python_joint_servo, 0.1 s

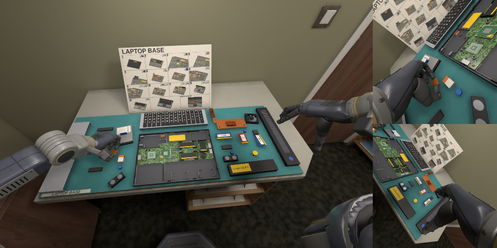R joints 87 61 -45 114 84 -104 -13, 365 -361 1060, 0 -1 -100, 90 44 0, 96, tips 15 -12 123, 21 106 124, 4 106 125, -13 107 122, -28 104 102. L joints 75 77 -106 112 55 -46 28, 457 245 880, 0 0 -100, -94 33 0, 8, tips 18 -30 107, 18 -63 108, 6 -44 65, -10 -40 58, -21 -40 52. Torso joints 573. Base. Camera 110 -7 1431, 65 -6 -76, -9 -100 0
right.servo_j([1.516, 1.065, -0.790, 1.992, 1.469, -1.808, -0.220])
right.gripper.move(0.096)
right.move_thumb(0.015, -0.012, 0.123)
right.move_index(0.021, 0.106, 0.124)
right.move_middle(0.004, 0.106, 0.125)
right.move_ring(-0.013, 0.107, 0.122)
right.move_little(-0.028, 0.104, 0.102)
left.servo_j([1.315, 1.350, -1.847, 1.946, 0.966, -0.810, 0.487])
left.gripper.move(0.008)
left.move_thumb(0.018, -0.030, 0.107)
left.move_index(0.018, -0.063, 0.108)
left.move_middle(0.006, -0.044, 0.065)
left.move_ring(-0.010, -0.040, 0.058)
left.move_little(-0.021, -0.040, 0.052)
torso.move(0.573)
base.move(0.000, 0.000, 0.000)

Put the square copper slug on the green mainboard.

right.servo_j([1.515, 1.067, -0.789, 1.990, 1.470, -1.808, -0.220])
left.servo_j([1.231, 1.355, -1.781, 2.034, 0.874, -0.963, 0.715])
left.gripper.move(0.000)
left.move_thumb(0.018, -0.036, 0.104)
left.move_index(0.019, -0.056, 0.105)
left.move_middle(0.006, -0.044, 0.063)
left.move_ring(-0.010, -0.041, 0.057)
left.move_little(-0.021, -0.040, 0.051)
